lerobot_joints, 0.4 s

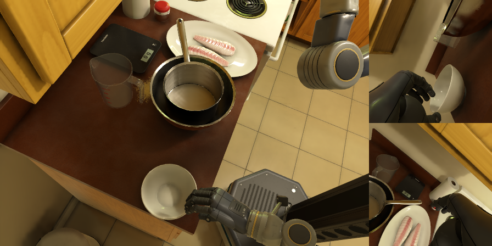R joints -39 94 55 95 -67 -102 -47, 524 -220 355, 0 0 -100, 100 0 0, 96, tips 15 -12 123, 21 106 124, 4 106 125, -13 107 122, -28 104 102. L joints 101 71 -134 127 -36 -39 68, 426 292 94, 57 28 -77, -81 38 -45, 30, tips 15 -24 124, 21 -69 125, 4 -69 125, -12 -70 122, -28 -72 109. Torso joints 676. Camera 470 445 802, 10 -45 -89, -92 -39 9
{"right_j1.pos": -38.7, "right_j2.pos": 94.5, "right_j3.pos": 54.5, "right_j4.pos": 95.0, "right_j5.pos": -66.6, "right_j6.pos": -102.2, "right_j7.pos": -47.1, "right_grip.pos": 100, "right_thumb_x.pos": 14.9, "right_thumb_y.pos": -12.0, "right_thumb_z.pos": 123.1, "right_index_x.pos": 21.1, "right_index_y.pos": 105.6, "right_index_z.pos": 124.2, "right_middle_x.pos": 3.9, "right_middle_y.pos": 106.3, "right_middle_z.pos": 125.3, "right_ring_x.pos": -12.5, "right_ring_y.pos": 106.7, "right_ring_z.pos": 121.6, "right_little_x.pos": -28.1, "right_little_y.pos": 104.3, "right_little_z.pos": 102.2, "left_j1.pos": 100.8, "left_j2.pos": 70.8, "left_j3.pos": -134.1, "left_j4.pos": 126.5, "left_j5.pos": -35.9, "left_j6.pos": -38.8, "left_j7.pos": 68.1, "left_grip.pos": 31, "left_thumb_x.pos": 14.6, "left_thumb_y.pos": -24.3, "left_thumb_z.pos": 124.1, "left_index_x.pos": 21.1, "left_index_y.pos": -69.4, "left_index_z.pos": 125.2, "left_middle_x.pos": 4.4, "left_middle_y.pos": -69.3, "left_middle_z.pos": 125.4, "left_ring_x.pos": -12.2, "left_ring_y.pos": -69.5, "left_ring_z.pos": 121.6, "left_little_x.pos": -27.5, "left_little_y.pos": -71.8, "left_little_z.pos": 109.3, "t1.pos": 675.9}

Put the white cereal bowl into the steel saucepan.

{"right_j1.pos": -38.7, "right_j2.pos": 94.5, "right_j3.pos": 54.5, "right_j4.pos": 95.1, "right_j5.pos": -66.6, "right_j6.pos": -102.2, "right_j7.pos": -47.1, "right_grip.pos": 100, "right_thumb_x.pos": 14.9, "right_thumb_y.pos": -12.0, "right_thumb_z.pos": 123.1, "right_index_x.pos": 21.1, "right_index_y.pos": 105.6, "right_index_z.pos": 124.3, "right_middle_x.pos": 3.9, "right_middle_y.pos": 106.3, "right_middle_z.pos": 125.3, "right_ring_x.pos": -12.6, "right_ring_y.pos": 106.7, "right_ring_z.pos": 121.6, "right_little_x.pos": -28.2, "right_little_y.pos": 104.3, "right_little_z.pos": 102.2, "left_j1.pos": 97.3, "left_j2.pos": 64.5, "left_j3.pos": -136.6, "left_j4.pos": 119.2, "left_j5.pos": -42.1, "left_j6.pos": -40.0, "left_j7.pos": 71.4, "left_grip.pos": 22, "left_thumb_x.pos": 15.1, "left_thumb_y.pos": -29.3, "left_thumb_z.pos": 123.1, "left_index_x.pos": 21.1, "left_index_y.pos": -66.4, "left_index_z.pos": 124.7, "left_middle_x.pos": 4.4, "left_middle_y.pos": -67.3, "left_middle_z.pos": 124.9, "left_ring_x.pos": -12.2, "left_ring_y.pos": -67.5, "left_ring_z.pos": 121.6, "left_little_x.pos": -27.5, "left_little_y.pos": -69.8, "left_little_z.pos": 109.3, "t1.pos": 676.4}
